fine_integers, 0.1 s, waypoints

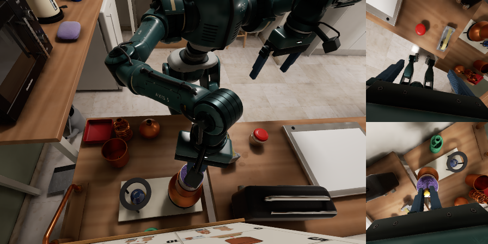R 589 -323 315, 11 -7 -99, -50 -86 1, 15. L 416 -11 420, 0 0 -100, 0 -100 0, 110. Base. Camera 688 -442 732, -48 29 -83, 37 92 10
58880,-32285,31536,29889,-8040,2000,1493,41614,-1127,42029,31407,4,-1,11000,0,0,0

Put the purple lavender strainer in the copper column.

58847,-32296,27276,29838,-8026,2004,822,41639,-1142,41949,31410,2,-1,11000,28,39,-6
